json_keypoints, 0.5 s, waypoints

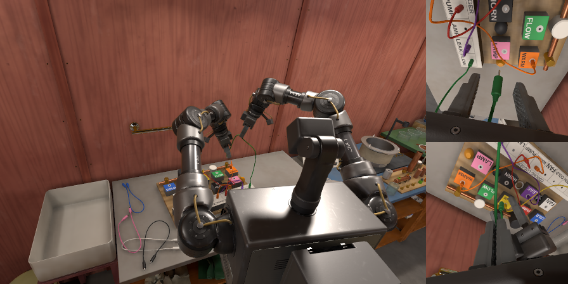R 638 -35 366, 14 26 -96, -89 46 0, 2. L 657 24 251, 0 -35 -94, 100 6 -2, 46. Camera -329 333 922, 84 -19 -51, -18 -98 7
{"right": {"points": [621.8, -66.3, 481.0, 648.0, -39.7, 366.4, 628.3, -29.5, 366.4]}, "left": {"points": [656.8, 65.6, 363.3, 690.1, 26.0, 250.1, 624.0, 22.0, 251.4]}}

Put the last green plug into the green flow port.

{"right": {"points": [621.9, -66.5, 481.2, 647.5, -39.2, 366.7, 629.5, -29.8, 366.7]}, "left": {"points": [656.9, 65.2, 363.3, 667.3, 24.2, 250.6, 646.9, 23.0, 251.0]}}
